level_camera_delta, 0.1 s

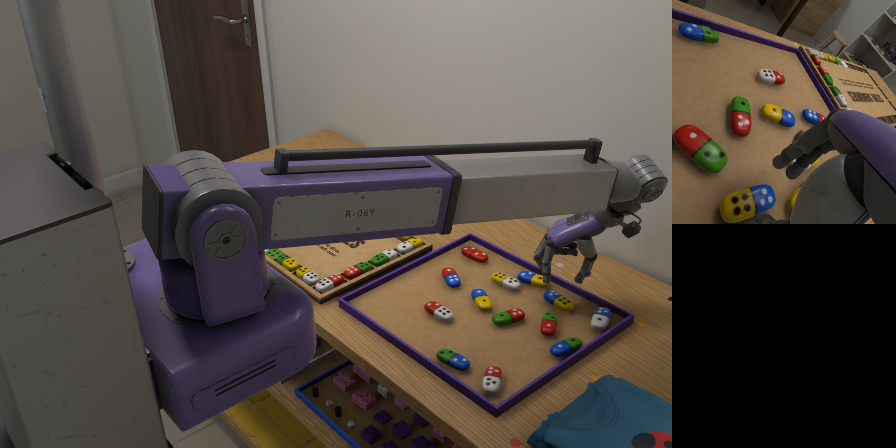R 377 810 1196, -1 100 0, -97 -1 24, 42, tips 15 19 122, 24 77 124, 6 76 123, -9 31 79, -18 32 70. Base. Camera 883, -3 49 87, 100 6 0

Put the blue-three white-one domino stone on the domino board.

R541511463500515499500t500499500i500500500m500500500r500500500l500500500 B500500500
